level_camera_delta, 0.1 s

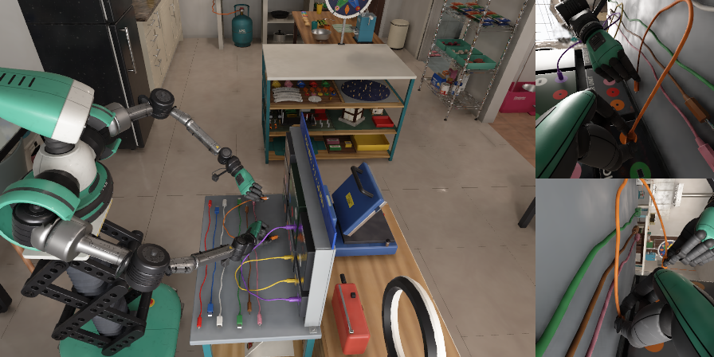R 21 1048 943, 73 62 29, -28 -12 95, 0, tips 13 38 124, 17 55 124, 7 44 65, -10 41 58, -21 40 52. L -9 975 1095, 77 64 5, -7 0 100, 2, tips 15 -34 124, 16 -58 126, 7 -45 65, -10 -43 57, -21 -41 52. Base. Camera 1840, 1 62 78, 100 -2 0

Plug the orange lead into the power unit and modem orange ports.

R500499501500501500500t503508498i501493498m500500498r500500500l500500499 L500500500500500500498t501492498i501508497m500500500r500500499l500500500 B500500500
